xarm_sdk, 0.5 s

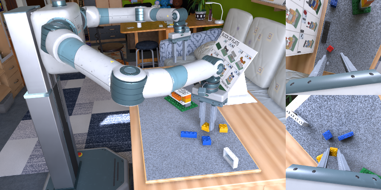R 646 -407 44, 0 0 -100, -70 71 0, 30. L 655 172 128, 0 0 -100, -91 -40 0, 59. Base. Camera 360 -1202 630, 4 88 -47, 100 -8 -6
right.set_servo_cartesian([646.4, -406.6, 44.1, 179.9, 0.1, -135.6])
right.set_gripper_position(201)
left.set_servo_cartesian([655.0, 171.8, 128.4, -179.9, -0.1, -66.1])
left.set_gripper_position(389)
base.move(0.0, 0.0, 0.0)

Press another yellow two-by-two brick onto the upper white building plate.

right.set_servo_cartesian([622.2, -305.1, 111.1, 179.8, -0.1, -113.2])
right.set_gripper_position(1)
left.set_servo_cartesian([654.7, 172.0, 128.5, -179.9, -0.1, -66.1])
base.move(-0.1, 0.1, 0.0)
